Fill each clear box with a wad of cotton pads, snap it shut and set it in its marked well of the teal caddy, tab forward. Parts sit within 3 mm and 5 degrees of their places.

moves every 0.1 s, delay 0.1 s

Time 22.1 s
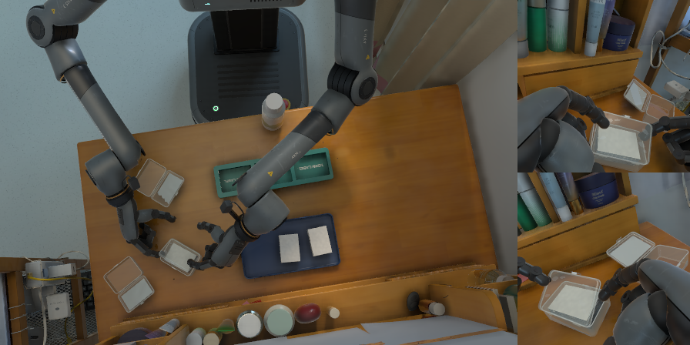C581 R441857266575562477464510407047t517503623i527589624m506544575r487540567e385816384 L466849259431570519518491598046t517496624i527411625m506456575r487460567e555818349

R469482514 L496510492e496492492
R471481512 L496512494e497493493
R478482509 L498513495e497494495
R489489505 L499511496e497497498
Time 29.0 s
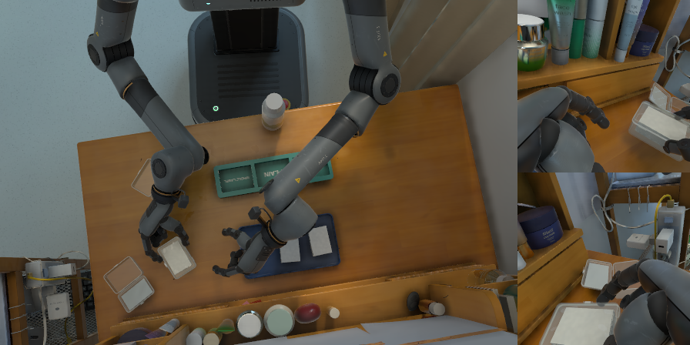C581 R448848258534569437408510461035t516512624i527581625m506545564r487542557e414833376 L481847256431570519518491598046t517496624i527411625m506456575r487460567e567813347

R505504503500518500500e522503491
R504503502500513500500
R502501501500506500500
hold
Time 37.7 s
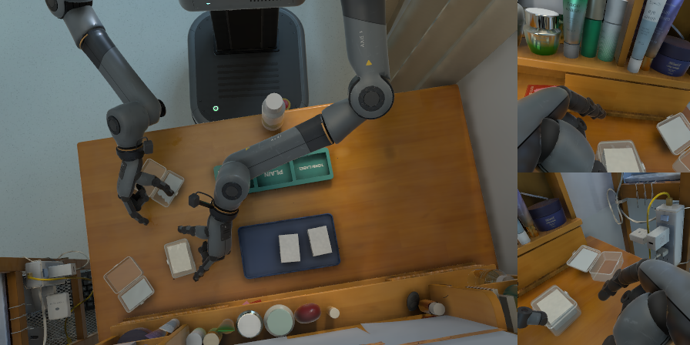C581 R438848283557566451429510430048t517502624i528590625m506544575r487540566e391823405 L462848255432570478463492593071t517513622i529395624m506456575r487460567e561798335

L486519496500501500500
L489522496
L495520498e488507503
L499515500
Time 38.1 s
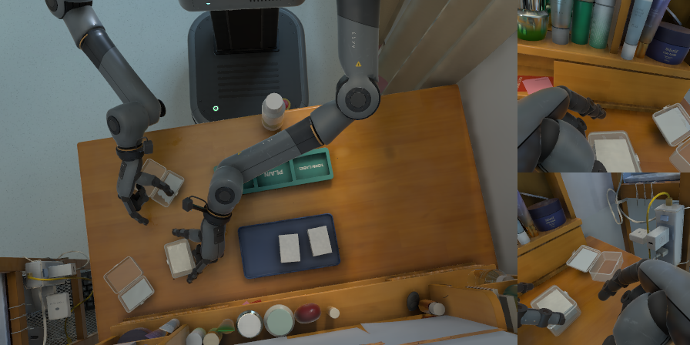C581 R438848283557566451429510430048t517502624i528590625m506544575r487540566e391823405 L458854254432570479464492593071t517513622i529395624m506456575r487460567e554801336

L500509500
hold
hold
hold
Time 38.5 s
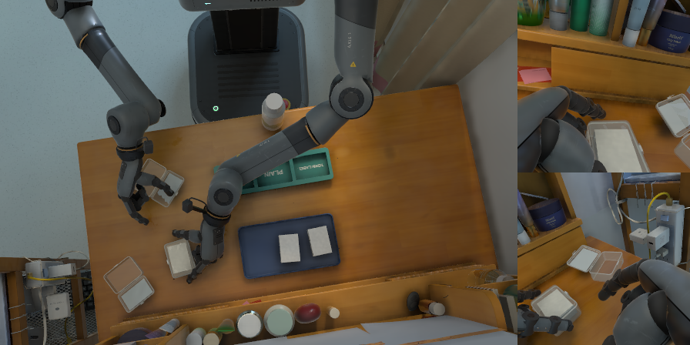C581 R438848283557566451429510430048t517502624i528590625m506544575r487540566e391823405 L457860254431570479464492593071t517513622i529395624m506456575r487460567e552803337

Lt500496501i499505501
Lt500490501i499510501
Li499511501
Lt500493500i499505500
Lt500497501
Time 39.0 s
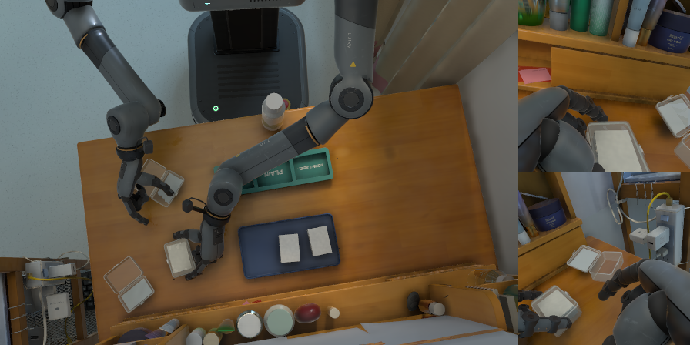C581 R438848283557566451429510430048t517502624i528590625m506544575r487540566e391823405 L457860254431570479464492593058t517504623i528404625m506456575r487460567e552803337

Lt501492502i500506501m500500499r500500498
Lt501488502i499512502m500500497r500500497
Lt501485501i499514501r500500497
Li499514501m500500497r500500497
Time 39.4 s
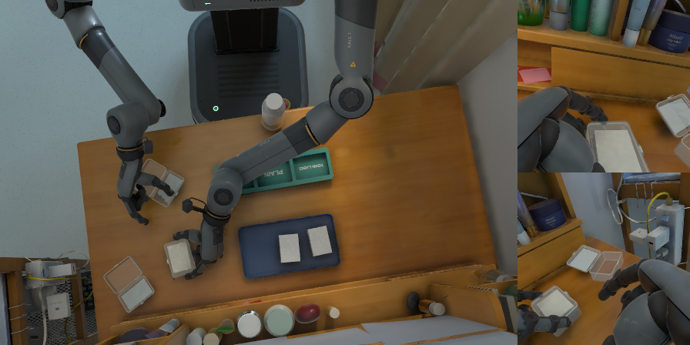C581 R438848283557566451429510430048t517502624i528590625m506544575r487540566e391823405 L457860254431570479464492593055t517502624i528405625m506456574r487460565e552803337

Lm500500497r500500497
Lm500500497r500500497
Lm500500497r500500497
hold
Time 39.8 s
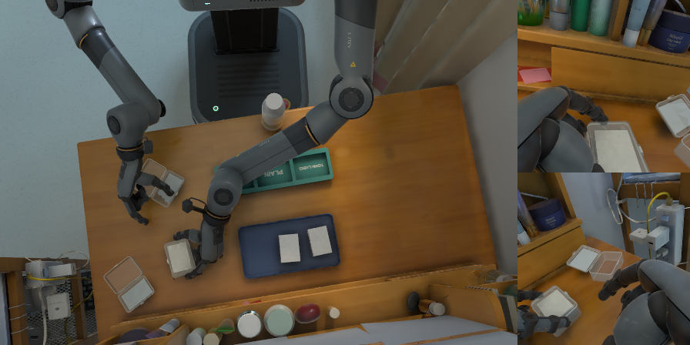C581 R438848283557566451429510430048t517503624i528590625m506544575r487540566e391823405 L457860254431570479464492593054t516502624i528405625m506456569r487460561e552803337

L500495500m500500497r500499497
L500484500
L502470501500501500500m500500497r500499498
L505458503500503500500e521476490
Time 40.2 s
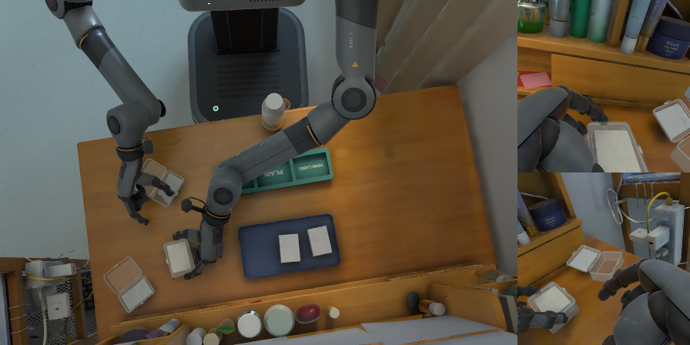C581 R438848283557566451429510430048t517503624i528590625m506544575r487540566e391823405 L457855254431570479464492593054t516502624i528405625m506456566r487459558e553802336

L509451507500507500500e530468490
L515450512500513500500m500499498r500499499e538464493
L519451515500517500500e541460497
L520453516500518499500e539455501
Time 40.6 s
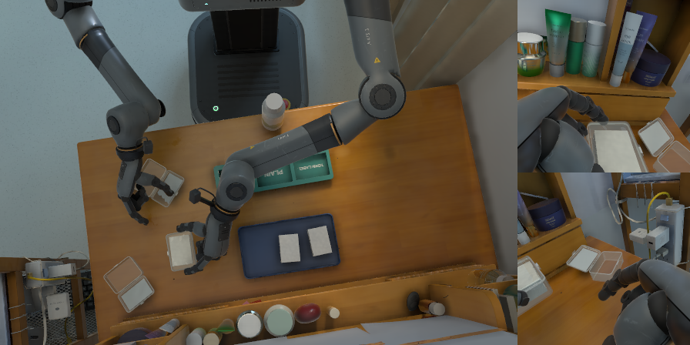C581 R438848283557566451429510430048t517503624i528590625m506544575r487540566e391823405 L462835258429569488477493597055t516502624i528405625m506455564r487458557e565790332

L520457517500519499500
L520463517501519500500
L520472517501519500500
L520480517501520499500
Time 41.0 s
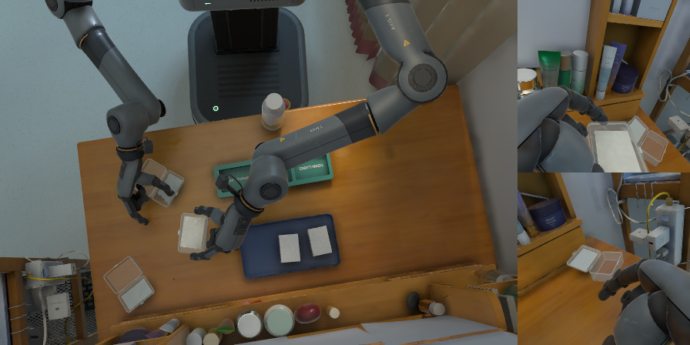C581 R438848283557566451429510430048t517502624i528590625m506544575r487540566e391823405 L471817265429570508503493600055t516502624i528405625m506455563r486458556e580771334

L520488516501519499500
L519494514500516500500e504459508
L517498512500514500500e507485507
L517500513500516499500e514514507
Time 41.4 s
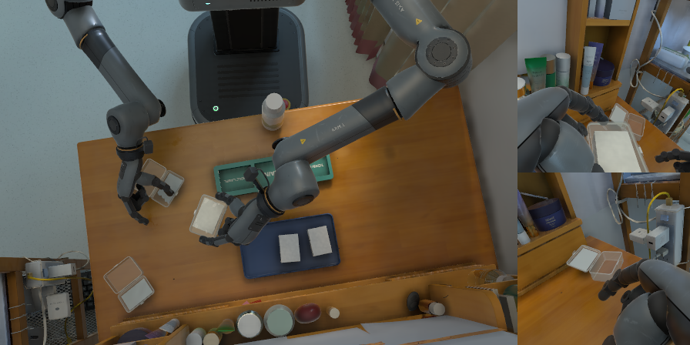C581 R438848283557566451429510430048t517502624i528590625m506544575r487540566e391823405 L479812272433570525528493596055t516502624i528405625m506455563r486458556e585752337

L519501517501519499500e517531507
L521501518501520500500t503487501
L521501518500520500500
L521502517500520500500
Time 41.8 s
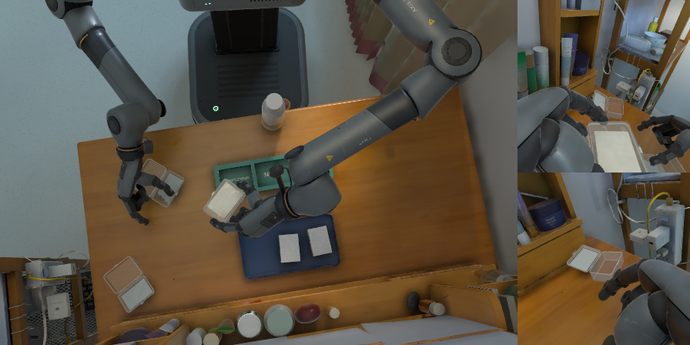C581 R439848283557566451429510430048t517502624i528590625m506544575r487540566e391823405 L488813280442570542553493585055t516502623i528405625m506455563r486458556e592761341

L521504517501520500500
L520510517501519500500
L520518516500519499500
L520527516500519499500
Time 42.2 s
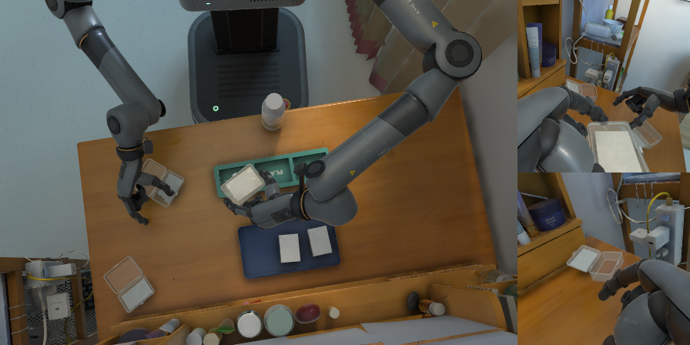C581 R438848283557566451429510430048t517502624i528590625m506544575r487540566e391823405 L497816288456570557575493566055t517502623i528405625m506455563r486458556e595768343

L519534516501518500500e494517497
L518541515501517500500
L517545515500517499500
L517549516500517499500
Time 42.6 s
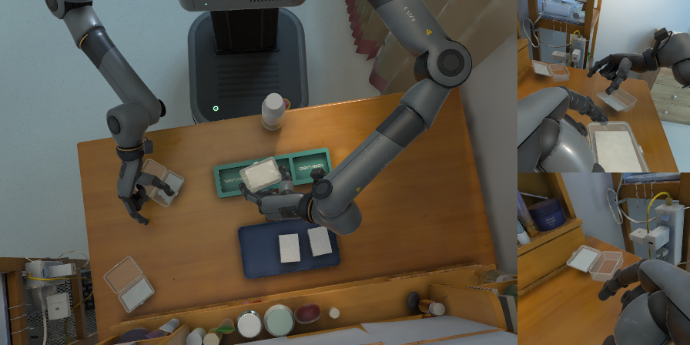C581 R438848283557566451429510430048t517502624i528590625m506544575r487540566e391823405 L506831295473570566590493544055t517502623i528405625m506455563r486458556e593776342

L517549516500517500500
L513536512500513500500e488515496
L506516505
L501502501500501499500
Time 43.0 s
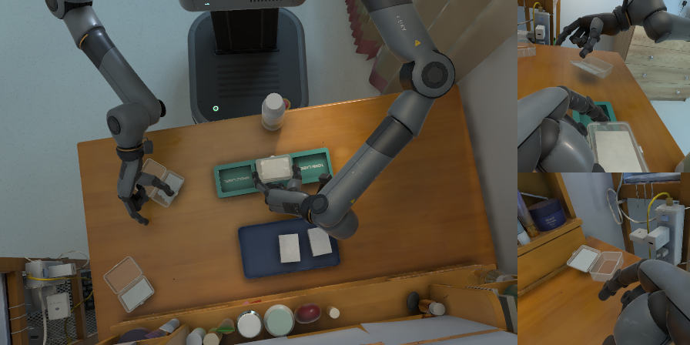C581 R438848283557566451429510430048t517502624i528590625m506544575r487540566e391823405 L513849301487570571597493524055t517502623i528405625m506455563r486458556e588786341

hold
hold
L500500499t501487501
L500501499499500499500
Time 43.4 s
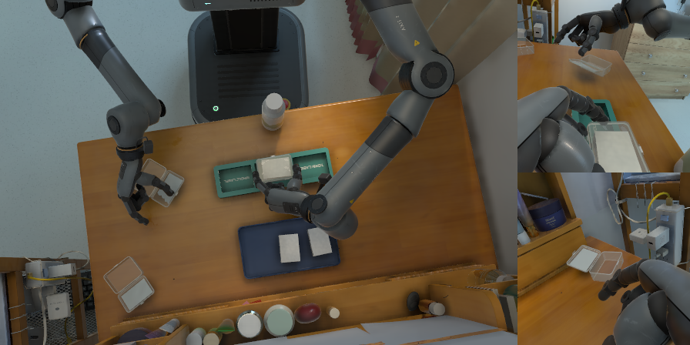C581 R438848283557566451429510430048t517502624i528590625m506544575r487540566e391823405 L513849301488570571597493524055t517502623i528405625m506455563r486458556e587786341

L498502501496500497500
L497504502493500494500
L497505501491500493500
L496505501492499493500
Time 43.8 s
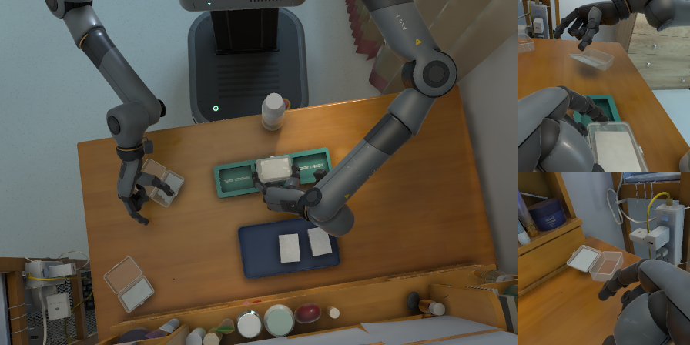C581 R438848283557566451429510430048t517502624i528590625m506544575r487540566e391823405 L512851301492575565596488525055t517502623i528405625m506455563r486458556e588785341

L498507501495499496500
L499508500498500499500
L499506501
L498504501502500501500
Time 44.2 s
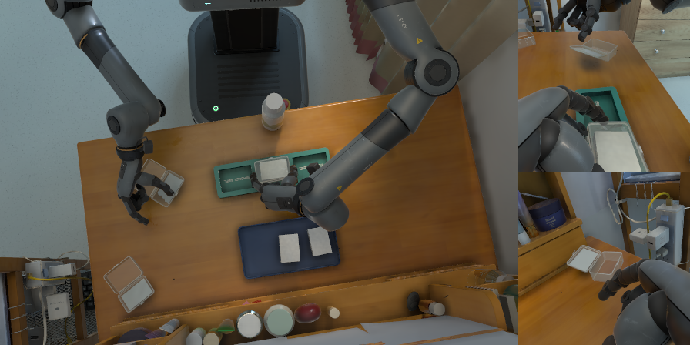C581 R438848283557566451429510430048t517502624i528590625m506544575r487540566e391823405 L511854301496579561596485526055t516502623i528405625m506455563r486458556e589783341

L500506499507500506500
L503510497510500510500
L503511496509500508500
L503508497505500504500
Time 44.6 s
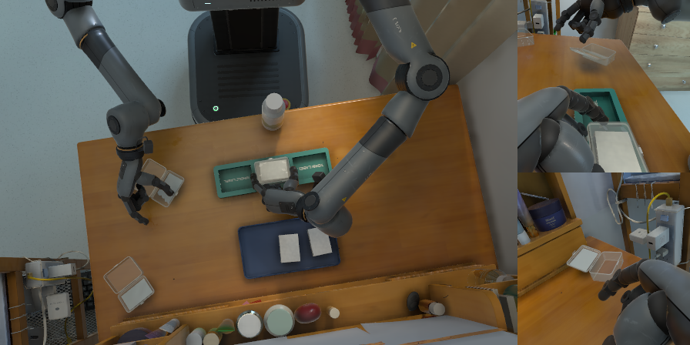C581 R438848283557566451429510430048t517503624i528590625m506544575r487540566e391823405 L511857301489572568597492525055t516502623i528406625m506455563r486458556e586788341

L501503499502500501500
hold
L500500500
L501501500500500500500
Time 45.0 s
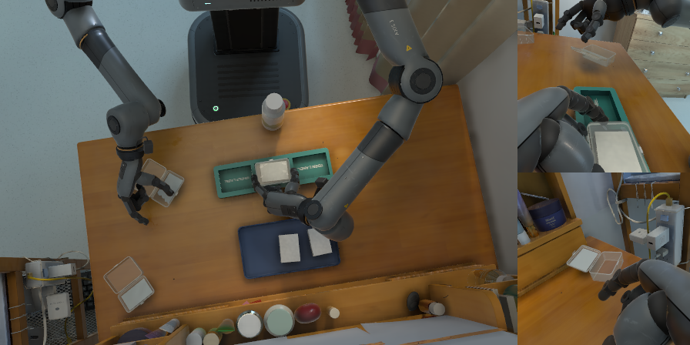C581 R438848283557566451429510430048t517502624i528590625m506544575r487540566e391823405 L512858301488570571597493524055t517502623i528406625m506455563r486458556e583791340

Lt501490501i499510501
L500500500t500497501i500503501
Lt500501500i500499500
Lt500501500i500499500
Lt500502500i500499500
Lt500502500i500498500
Lt500506500i500495500m500500502r500501502
Lt501508499i501492499m500501506r500501505
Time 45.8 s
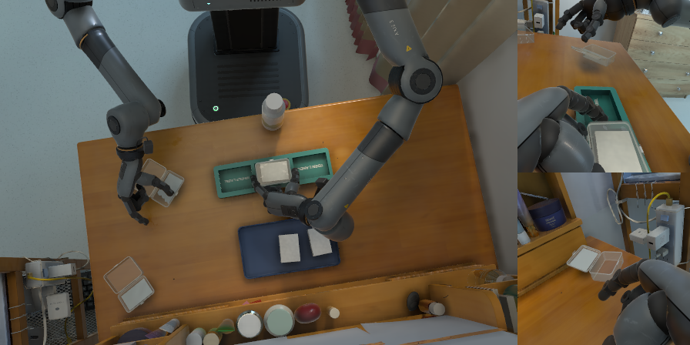C581 R438848283557566451429510430048t517502624i528590625m506544575r487540566e391823405 L512858300487569571597493524060t516505623i528403625m506455563r486458556e583791340

Lm500500506r500501505
Lm500500506r500501506
Lm500500506r500501505
Lr500501504
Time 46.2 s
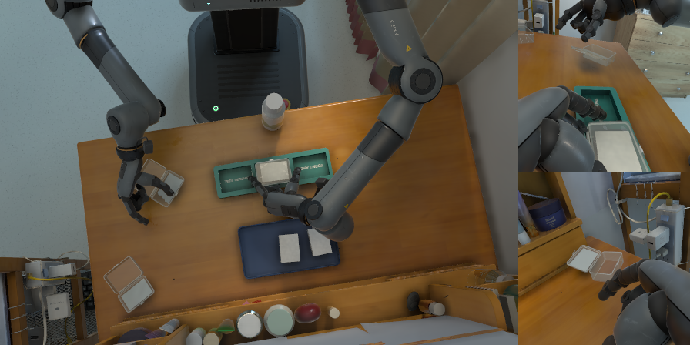C581 R438848283557566451429510430048t517502624i528590625m506544575r487540566e391823405 L512858300487570571597493524070t517513622i529396624m506456570r487459562e583791340

hold
Lm500500501r500500501
hold
R503499499500499500500 L500497500m500500501
R520496493500494500500 L500486500
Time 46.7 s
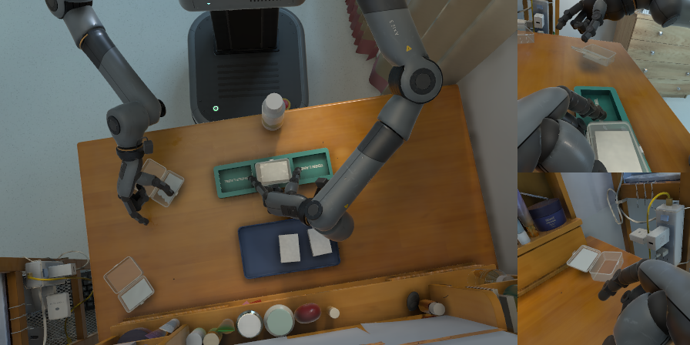C581 R439848283557566451429510430048t517503624i528590625m506544575r487540566e391823405 L512858301487569571597493524070t517513622i529396624m506456574r487460566e583791340

R538494486500488500500e500500469 L502473499e509485500
R546493482500486500500e502499462 L507464497e512480500
R546495482500486500500e505500461 L515461493e512480501
R547497483500485500500e508500462 L523462489e510482501
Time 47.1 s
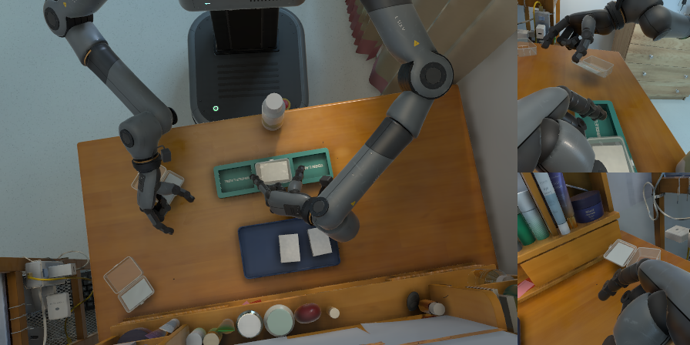C581 R452846278563566460440510421048t517503624i528590625m506544575r487540566e391823394 L513848300487570571597493524070t517513622i529396624m506456575r487460566e587786340

R547499483500485500500e511500462 L530465485e507484501
R547500482500486500500e514498462 L534469482e504486499
R547501482500486500500e516496462 L533473483e501488498
R547501482500485499500e518495462 L521485490
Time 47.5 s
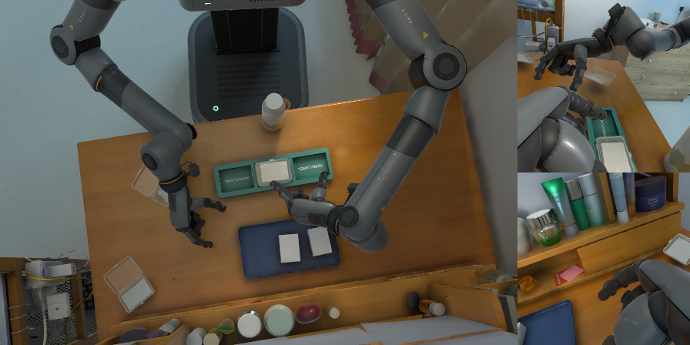C581 R475845269571566476460510409048t517502624i528590625m506544575r487540566e396823377 L527831292487570570597493525070t517513622i529396624m506456575r487460566e591778341

R547502482500485499500e520493462 L506495497
R547504483500486500500e523491462
R547506483500486500500 L499500500
R547508482500486500500
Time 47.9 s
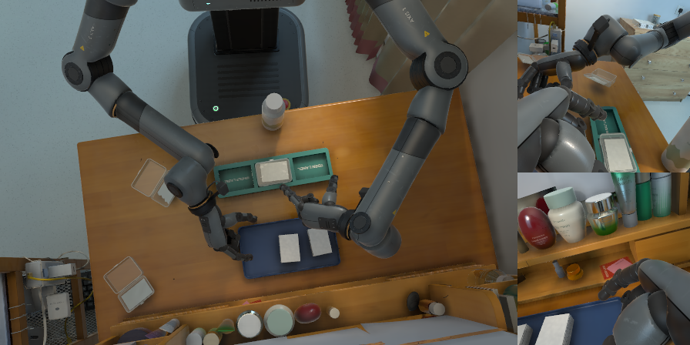C581 R496847262575566493481510402048t517503624i528590625m506544575r487540566e405820360 L530829291487570571597493524070t517513622i529396624m506456575r487460566e591776341

R544508483499487500500
R527505490499492500500
hold
R499500500
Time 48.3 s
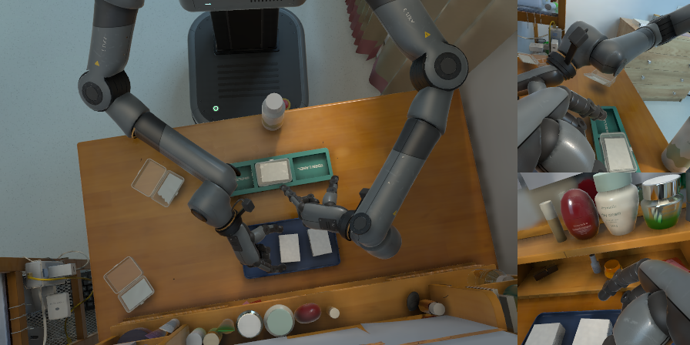C581 R511849256575566504497510401048t517503624i528590625m506544575r487540566e416815347 L530829290487569571597493524070t517513622i529396624m506456575r487460566e591776341

hold
R501502500
R508510500
R514518501
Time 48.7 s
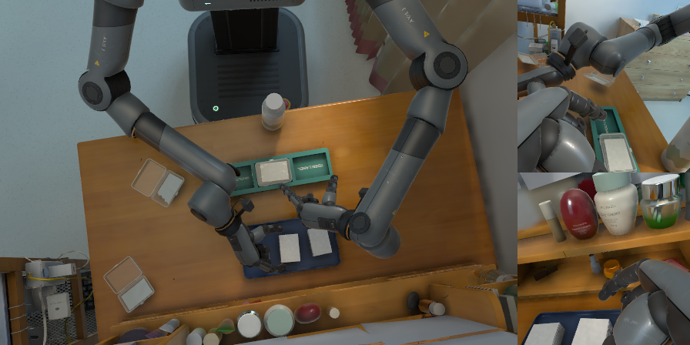C581 R511850256576565504497509400048t517503624i528590625m506544575r487540566e416816347 L530829290487570571597493524070t517513622i529396624m506456575r487460566e590776340

R513521501
R507521501
R502517501
R500512500
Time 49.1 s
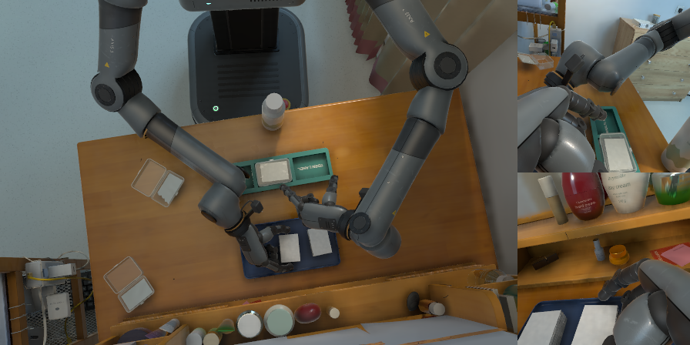C581 R516859256575566504497510401048t517502624i528590625m506544575r487540566e422818348 L530829290487570571597493524070t517513622i529396624m506456575r487460566e590777340

R500506500
hold
hold
hold
Rt500504500i500496500
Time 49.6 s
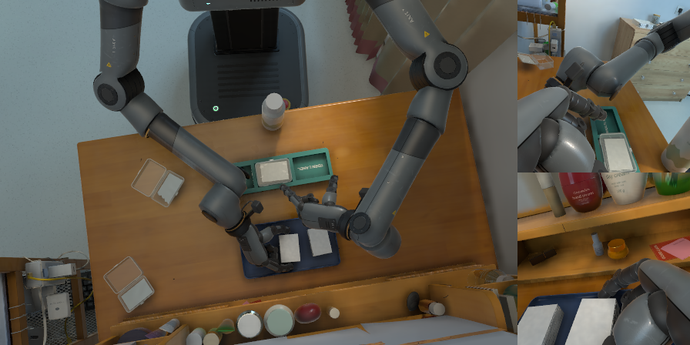C581 R516861256575566504497509401048t517502624i528590625m506544575r487540566e423819348 L530829290487570571597493524070t517513622i529396624m506456575r487460566e590777340

hold
Ri500495500
Rt500503500
Rt500501500m500500499
Rr500500499
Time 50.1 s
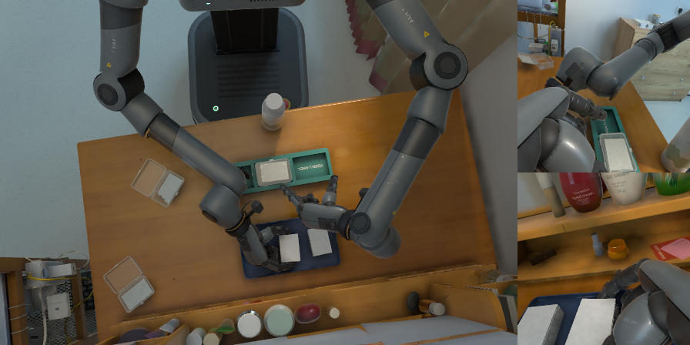C581 R516861256575566504497509401042t517506624i527585625m506544575r487540566e423819348 L530829290487569571597493524070t517513622i529396624m506456575r487460566e590777340

Ri500499500m500500498
Rr500500498
hold
Rt500501500m500500499
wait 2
Ri500499500
hold
R500492500
R500482500e493494495
R497472502500501500500i500499500
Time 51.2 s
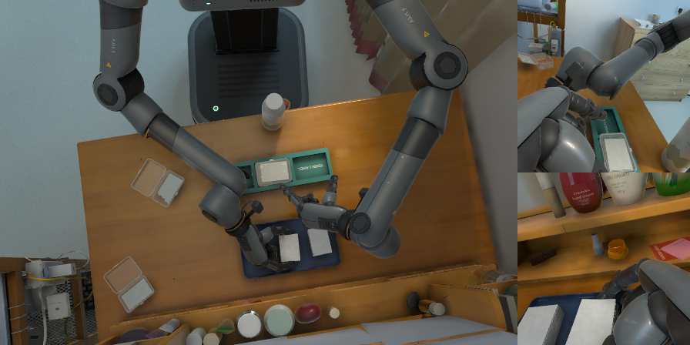C581 R516860256575566504497509401040t517507624i527584625m506544572r487540564e423819348 L530829290487569571597493524070t517513622i529396624m506456575r487460566e590777340

R492466505
R480472511500503500500
R465484519500507500500t500501500
R456492523500508500500
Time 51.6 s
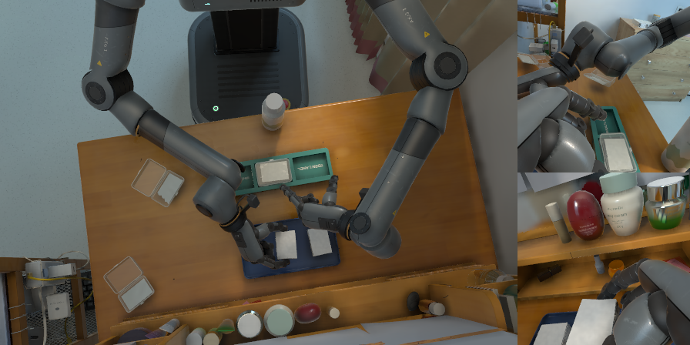C581 R512847258575566501494509401040t517507624i527583625m506544572r487540564e415817349 L530829290487569571597493524070t517513622i529396624m506456575r487460566e591777341

R454495525501508500500e464505534
R454497525501509500500i500499500e466502536
R454498525500509499500e468501539
R455500525500508499500
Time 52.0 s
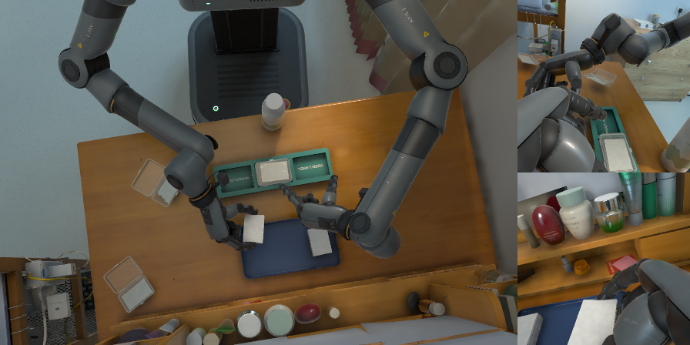C581 R495845268575566493482510402039t517508624i527583625m506544572r487540564e401820364 L530829290487569571597493524070t517513622i529396624m506456575r487460566e590776340

R455501525500508500500
R454502525500509500500
R454502525500509500500
R455502525501509500500e478488543
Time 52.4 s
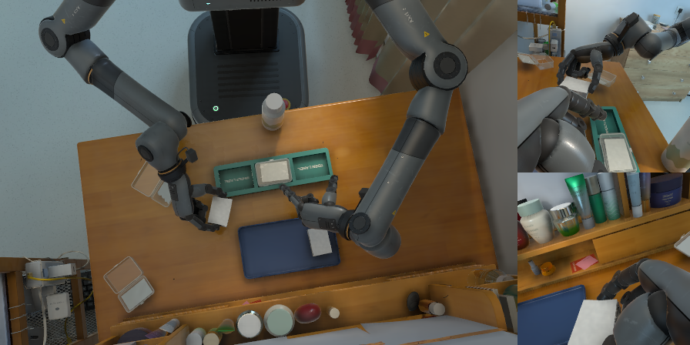C581 R473844280573565481468509406039t517508624i527583625m506544572r487540564e390820383 L530829290487569571597493524070t517513622i529396624m506456575r487460566e590777340

R455502524501508500500
R454503524500508500500
R454504525500509500500t500501500
R454505525500509500500
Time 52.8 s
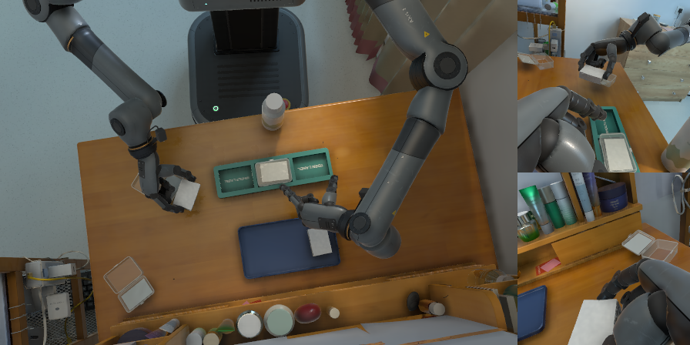C581 R455844289571566474457510410039t517508624i527583625m506544572r487540564e382814402 L530829290487569571597493524070t517513622i529396624m506456575r487460566e591777340

R455507524500509500500i500499500
R455509524500509500500e501483544
R455509524500509500500e503482542
R469506517500506500500
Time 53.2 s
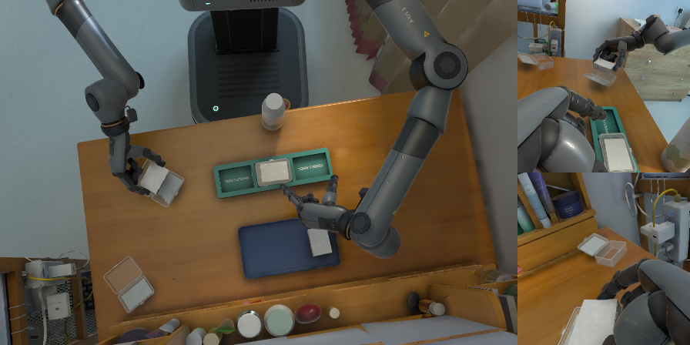C581 R433847302566566463444510418039t517508624i527583625m506544572r487540564e381807423 L530829290487569571597493524070t517513622i529396624m506456575r487460566e591777340

R487503507i500499500
Rt500501500
R500501500
hold
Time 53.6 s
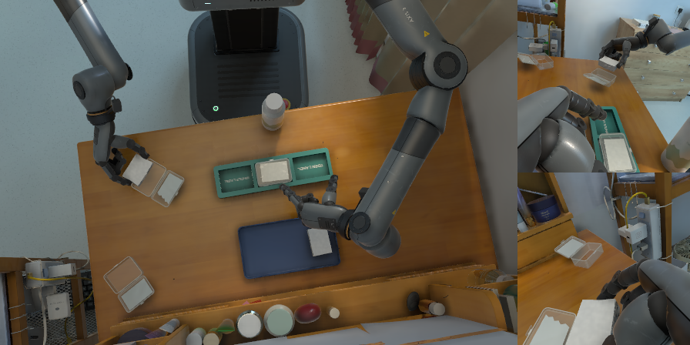C581 R425848306564565460440510421038t517508624i527582625m506544572r487540564e382803430 L530829291487569571597493524070t517513622i529396624m506456575r487460566e590777340

R503503499500501500500
R511514494
R517522491500501500500
R513518493
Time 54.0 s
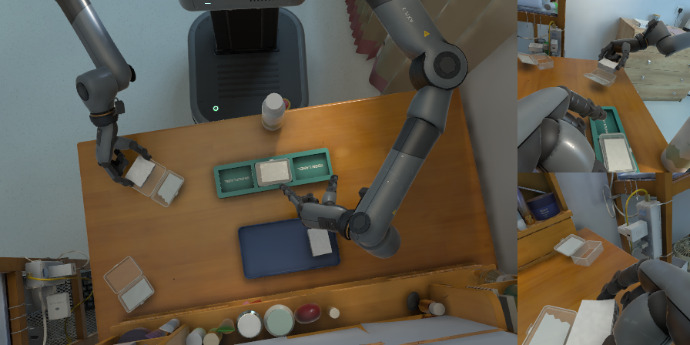C581 R427851305564565459439510421038t517509624i527582625m506544572r487540564e384807429 L530829291487570571597493524070t517513622i529396624m506456575r487460566e591777340

R505510498m500500501
R501504501r500500501
hold
R500500500
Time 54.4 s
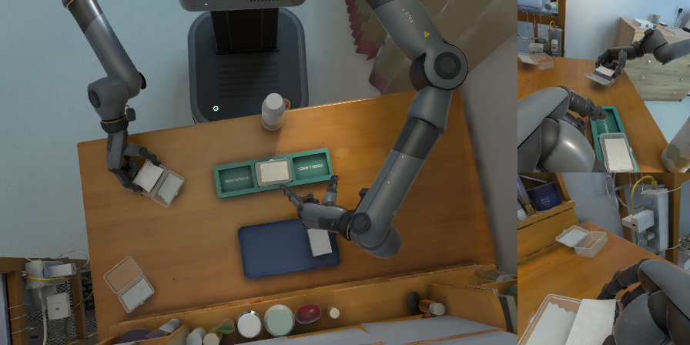C581 R431857304563566459439510421038t517509624i527582625m506544573r487540564e388813428 L530829291487570571597493524070t517513622i529396624m506456575r487460566e591777341

hold
hold
R500500500t499498500i500502500m500500501r500500501
Rt500495500i501506500
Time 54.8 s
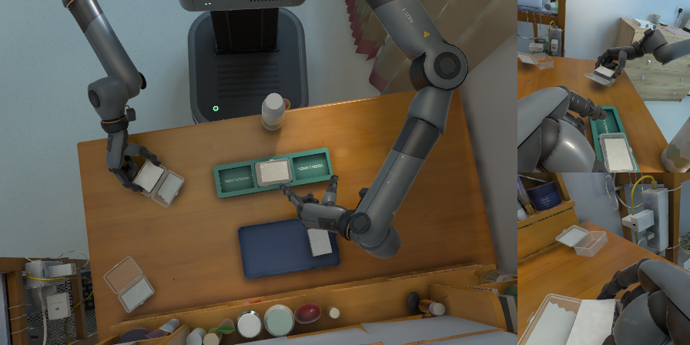C581 R431857303563566459439510421038t517509624i527582625m506544573r487540565e388813428 L530829290487569571597493524070t517513622i529396624m506456575r487460566e591777340

Rt500493500i501508500m500500502r500500501
Rr500500501
Ri500503500
hold
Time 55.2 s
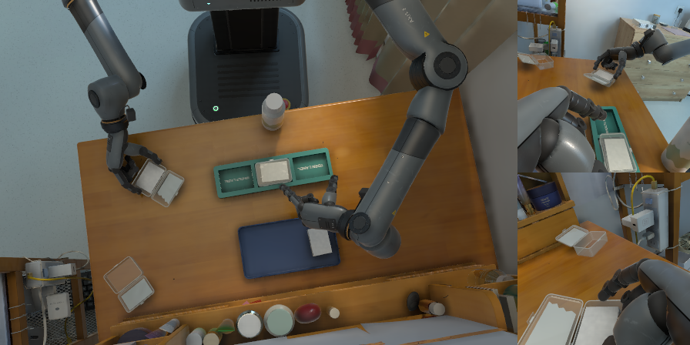C581 R431857303563566459439510421048t517502624i527590625m506544575r487540566e388813428 L530829290487569571597493524070t517513622i529396624m506456575r487460566e591777340

Ri500501500
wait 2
R511496519504500498500
R520493535507500496500
R516498527505500497500e501490516
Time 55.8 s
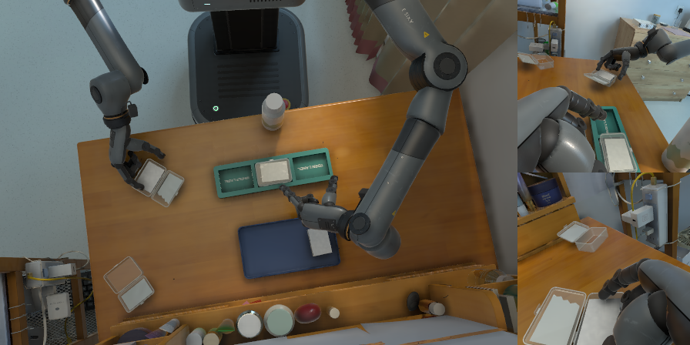C581 R432856306564566460439512422050t517501624i528591625m506544575r487540567e388812429 L530829290487569571597493524070t517513622i529396624m506456575r487460566e591777341

R506505510
R501506500
R500503499
R499501500
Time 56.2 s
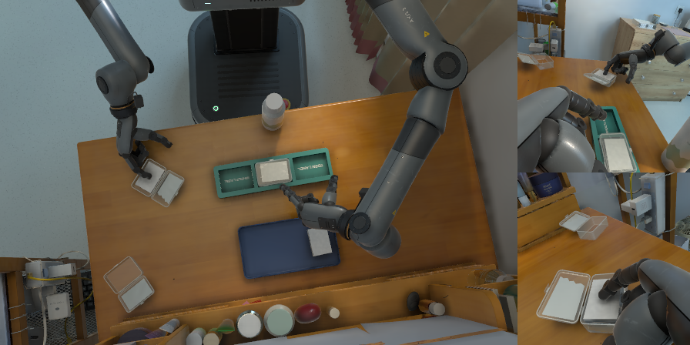C581 R437857313566566463439517422050t517501624i528591625m506544575r487540567e389810434 L530829290487569571597493524070t517513622i529396624m506456575r487460566e590776340

R498500500
R498500499
hold
hold
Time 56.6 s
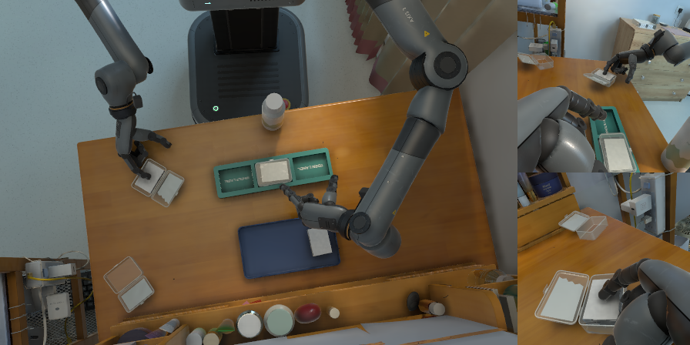C581 R436857313566566463440517422050t517501624i528591625m506544575r487540567e389810433 L530829291487570571597493524070t517513622i529396624m506456575r487460566e590776340

hold
R500493500t500502500i500498500 L478501500500497500500t500497501i500503501
R500485500t500503500i500497500m500500499 L456503499499493500500t500492502i499508501
R499475501t500511500i499489500m500500497r500500498 L447505500498492499500t500488501i499511500e493503496
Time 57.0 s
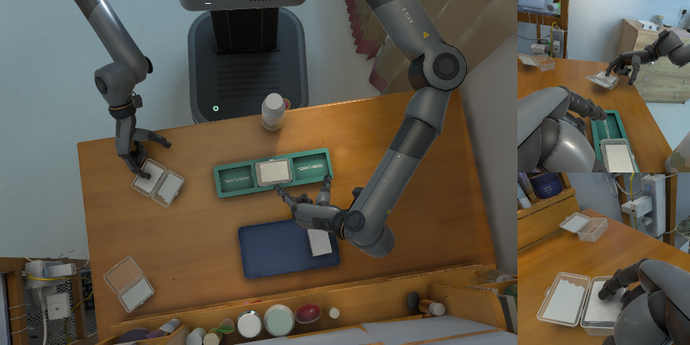C581 R436855313566566463439517422048t517502624i528590625m506544575r487540567e388810433 L524829291485569570596493527068t517512622i529398625m506456575r487460566e590777340

R499470501t500502500i500498500m500501500r500500499 L448507500498491499500t500489501i499510500e491502494
R501478500t500498500i500502500m500500501r500500501 L448510500499491500500t500497500i500499500e487503492
R501492500r500500501 L449513500499491500500t500487501i499510501m500500498r500500499
L449514499498491500500t500496500i500503500m500501500r500500501
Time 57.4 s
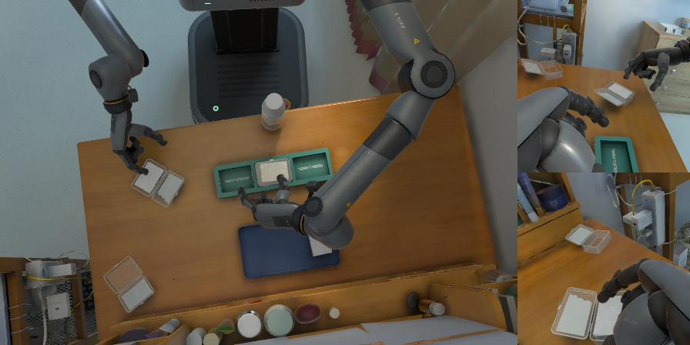C581 R436845313566566463439517422044t517505624i527587625m506544575r487540566e384805433 L501833291477571567592492539052t517500624i528407626m506456575r487460566e585778337

Ri500501500 L448514499498492500500t500491500i500508500m500500499r500500499
L449516499498492500500t500503499i501496499m500500501r500500501e477506491
L450518500498491500500t500497500i500502500e476505491
L451520500498491500500t499504499i500497499e474507492
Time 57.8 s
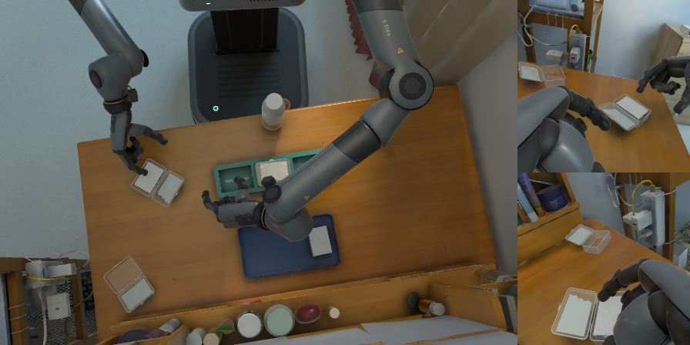C581 R436845313566566463439517422046t517504624i527589625m506544575r487540567e384805433 L479840290470572563586493550043t517494624i527413626m506456574r487460566e576782333

L455520499498492500500t500503500e473508493
L472513499e482505496
L491505500499498500500
hold
